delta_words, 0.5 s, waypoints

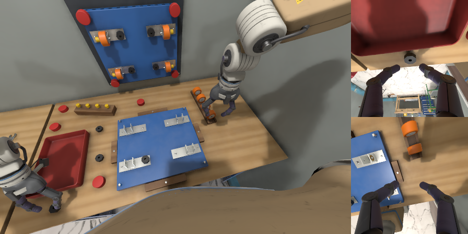R 162 407 307, 0 100 0, 100 0 -4, 45, tips 0 -31 146, 0 30 146. L -421 511 2, 7 90 -43, 99 0 16, 42, tips 0 30 146, 0 -29 147. Base. Camera 555, 0 81 58, 100 0 0

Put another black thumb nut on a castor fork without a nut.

R right 0 open 1t500500500i500501500 L right 4 down 27 ccw 1 open 1t500500500i500500500 B500500500
